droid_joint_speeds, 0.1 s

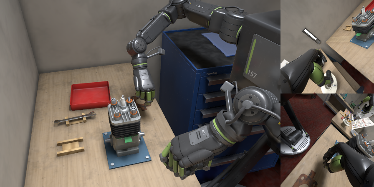R joints 97 86 -119 112 118 -55 -76, 325 -327 82, 0 -3 -100, 8 100 -3, 5, tips 15 35 124, 24 54 125, 6 58 125, -10 40 59, -21 40 53. L joints 100 54 -93 128 67 -68 56, 434 135 234, 0 0 -100, -92 39 0, 18, tips 17 -23 106, 17 -70 108, 6 -44 74, -10 -40 66, -21 -39 60. Torso joints 432. Base. Camera 666 440 706, -31 -76 -57, -93 38 0

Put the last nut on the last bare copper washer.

[0.24, -0.64, 0.43, -0.62, 0.42, -1.17, -0.70, 1.00, 0.000, 0.015, -0.005, 0.004, -0.015, -0.006, 0.000, 0.000, 0.000, 0.000, 0.000, 0.000, -0.002, 0.005, -0.012, 0.00, 0.00, 0.00, 0.01, 0.00, 0.00, 0.00, 0.81, 0.000, 0.000, 0.000, 0.000, 0.000, 0.000, 0.000, 0.000, 0.000, 0.000, 0.000, 0.000, 0.000, 0.000, 0.000, 0.000, 0.000, 0.000, 0.00]
